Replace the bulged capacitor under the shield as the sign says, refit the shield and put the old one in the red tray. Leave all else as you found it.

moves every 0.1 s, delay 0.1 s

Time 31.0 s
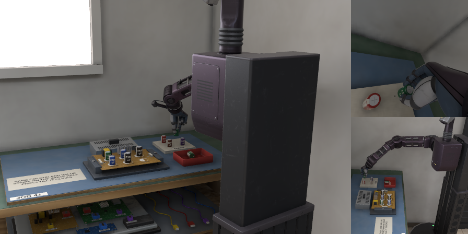C514 R503621689500600500535500594016t513524604i520552605m505553605r492533550l482533545e548548633

Rt501509498m500496499
hold
hold
R499495496500495500500r500501499l500501499
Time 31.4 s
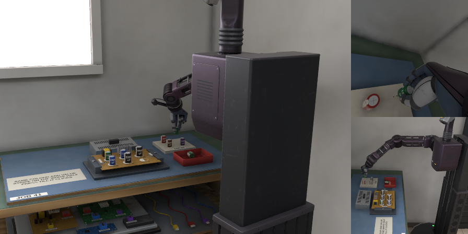C514 R503619688500600500535500594016t513524604i520552605m505553605r492534548l482534543e548547633

R498489492500489500500e510486504
R496482488500483500500
R494479483499477500500
R491481478499472500500
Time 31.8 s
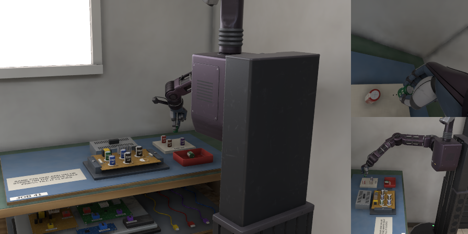C514 R502616686500600500522500597016t513524604i520552605m505553605r492535548l482535543e552542634

R489486474500468500500i499495498m500495498r500501499
R489493472500467500500t500510498
R488497471500467500500i499494498
R488499471500467500500t501512497m500495498e520503501
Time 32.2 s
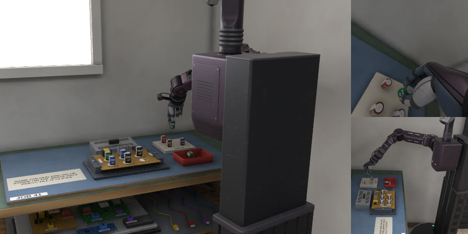C514 R498610677500600500480500598016t513524604i520551605m505553605r492536547l482535543e562537635

R488499471500467500500e518501500
R489500471499467500500e511498500
R488499470499466500500e507496500
R488499471499467501500e504496500
